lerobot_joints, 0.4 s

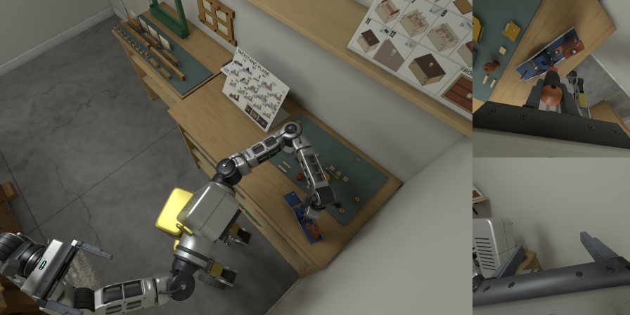R joints 58 146 47 70 -38 115 -159, -39 -273 683, 97 6 -24, 8 -99 7, 110. L joints 105 53 -95 108 -74 98 56, 397 224 191, -11 1 -99, 1 -100 -1, 31. Torso joints 434. Base. Camera 314 -164 1321, -23 41 -88, 93 37 -7
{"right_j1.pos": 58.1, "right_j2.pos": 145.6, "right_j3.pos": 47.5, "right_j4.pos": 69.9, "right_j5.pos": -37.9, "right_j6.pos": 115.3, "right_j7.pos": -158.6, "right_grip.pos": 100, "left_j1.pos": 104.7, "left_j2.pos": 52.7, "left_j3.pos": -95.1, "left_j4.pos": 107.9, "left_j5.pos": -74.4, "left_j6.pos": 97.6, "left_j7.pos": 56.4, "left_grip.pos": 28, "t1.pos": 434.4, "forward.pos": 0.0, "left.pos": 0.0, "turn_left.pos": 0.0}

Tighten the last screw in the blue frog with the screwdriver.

{"right_j1.pos": 58.1, "right_j2.pos": 145.6, "right_j3.pos": 47.5, "right_j4.pos": 69.9, "right_j5.pos": -37.9, "right_j6.pos": 115.3, "right_j7.pos": -158.6, "right_grip.pos": 100, "left_j1.pos": 107.1, "left_j2.pos": 56.1, "left_j3.pos": -97.7, "left_j4.pos": 109.6, "left_j5.pos": -72.6, "left_j6.pos": 91.6, "left_j7.pos": 106.7, "left_grip.pos": 0, "t1.pos": 434.4, "forward.pos": 0.0, "left.pos": 0.0, "turn_left.pos": 0.0}
